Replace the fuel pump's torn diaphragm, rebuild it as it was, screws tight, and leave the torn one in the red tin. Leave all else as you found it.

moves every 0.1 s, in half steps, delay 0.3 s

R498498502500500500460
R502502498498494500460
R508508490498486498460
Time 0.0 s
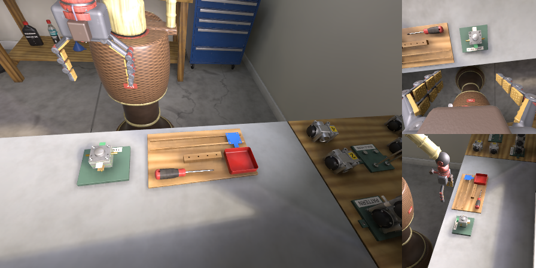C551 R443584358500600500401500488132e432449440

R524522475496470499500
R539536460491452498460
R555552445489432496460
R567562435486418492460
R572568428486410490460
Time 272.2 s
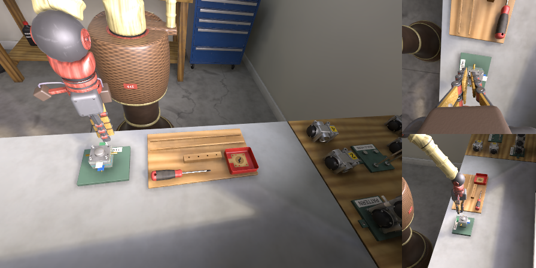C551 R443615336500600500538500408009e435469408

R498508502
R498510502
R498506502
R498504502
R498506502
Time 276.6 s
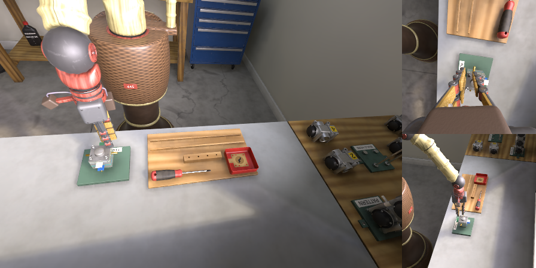C551 R444620336501600500537500407018e435472405

R609490453506516479500
R610502457506518477500
R603512463504516479500
R586526472503512481500
R565538480501510486500
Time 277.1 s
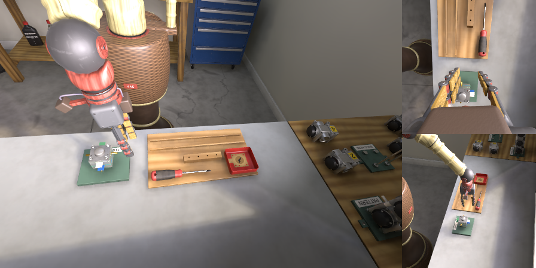C551 R465613327513599504527500404053e440473403

R545550490500506490500
R532558496
R519554503
R511542504500502498500
R505520503
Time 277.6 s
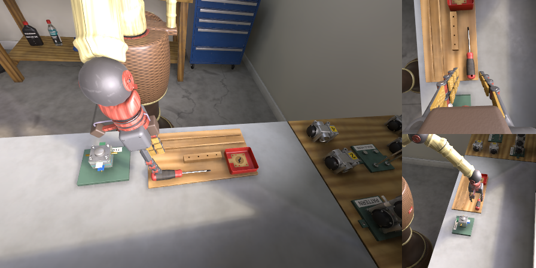C551 R483622321525597505519500402054e446482394

R501506504
R498498502
hold
hold
hold
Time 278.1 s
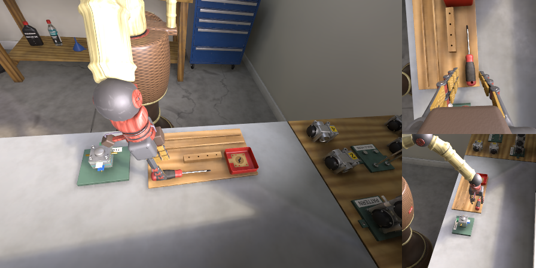C551 R486630322525597505518500402054e449488391

hold
R498496500
hold
hold
R498498502
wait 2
R500506500500498500500
R502518500500496500500
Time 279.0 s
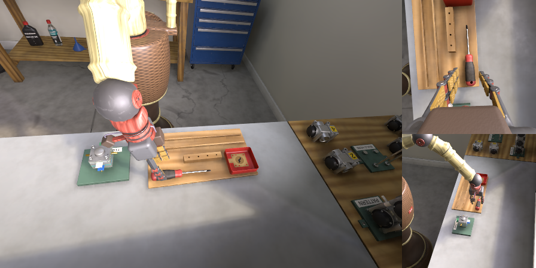C551 R486630321526597505518500402054e449488391

R504536499500496500500
R506544497500496500500
R506538499
R504524501500498500466
R501508504
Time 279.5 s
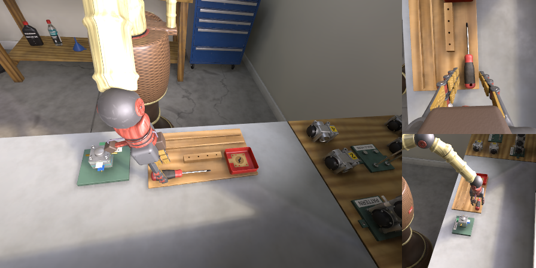C551 R487636321525597505520500402054e450492389

hold
hold
hold
hold
hold
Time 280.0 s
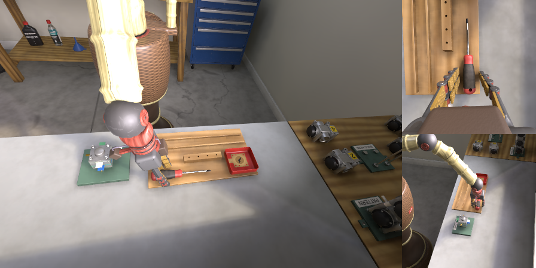C551 R488641321525597506522500402051e451496386

hold
hold
hold
R498494500
R498484498498498500500
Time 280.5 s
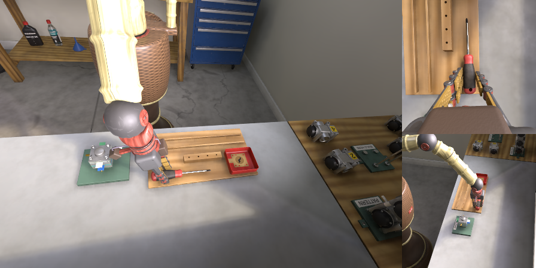C551 R488641321525597506522500402032e451496386

R497466496498496502500
R495434497495494515500
R494406499492490532500
R495394505487488549500
R498400513485490562500
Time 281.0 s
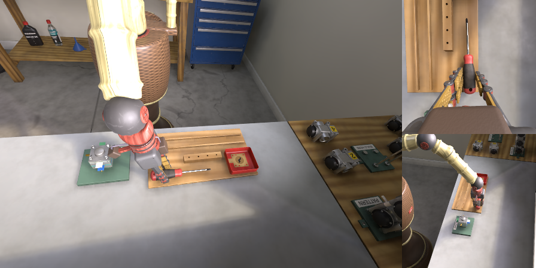C551 R487637320523597506523500403032e451495387

R507410517480490567500
R514418522478490569500
R521426527476490569500
R528434531474492568500
R535448538472492568500
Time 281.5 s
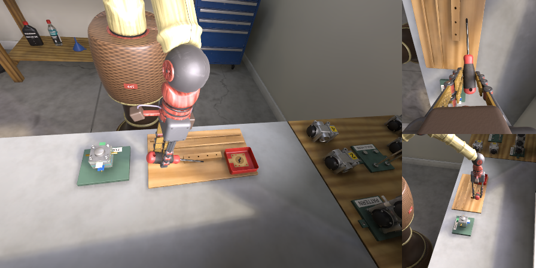C551 R487614322477597492533500406032e463481400

R540458543472490568500
R544470549471490566500
R544480551471490562500
R535490546475492551500
R523496534481494538500
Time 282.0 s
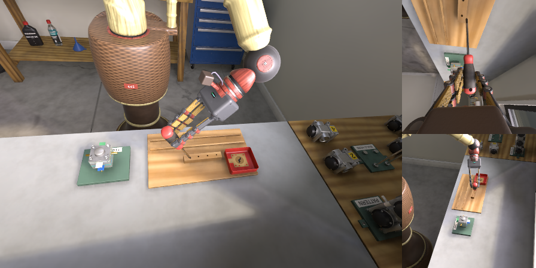C551 R496600331430564469541500409032e485486410

R508498519489498520500
R499498508
Re515510491
hold
hold
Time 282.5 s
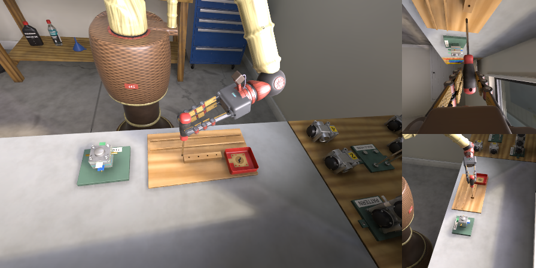C551 R503599339416532457545500411032e502501415

R500504502500500502500
R500514502
R500524502
R498526500
R496524503
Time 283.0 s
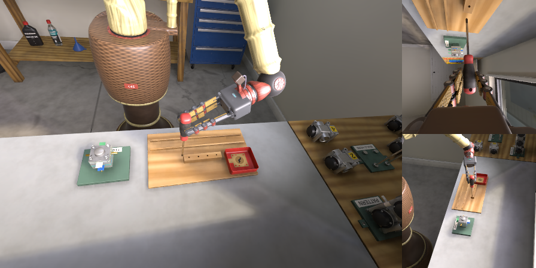C551 R503599339415532457545500411032e503502414

R496518503
R498514502
R498510502500500500506
hold
R496506501501500496500
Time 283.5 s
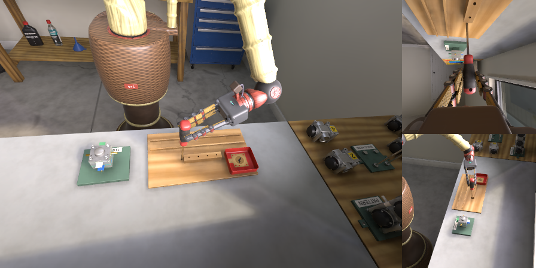C551 R503607339415531457545500411032e505507413

R496506501506500489500
R496504501510500478500
R496502503519500462500
R494502501527500448500
R492500501532500433500
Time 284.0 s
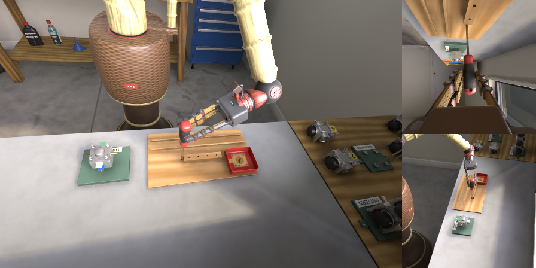C551 R504607339416534458545500411033e505507412

R492500501537500424500
R494498501538500420500
R494498499538500420500
R496498499535500426500
R494500499529500438500
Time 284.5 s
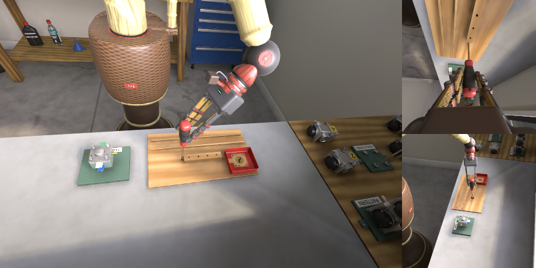C551 R503607339446580474545501411032e487484414

R496500499520500454500
R496502501515500469490
R496502503507500484500
hold
hold
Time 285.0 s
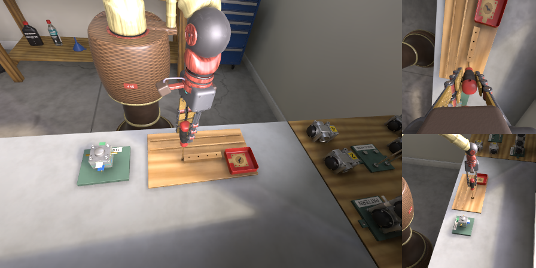C551 R502606338496600497545500411031e465471411

hold
hold
R496500503
R497490505
R497474505
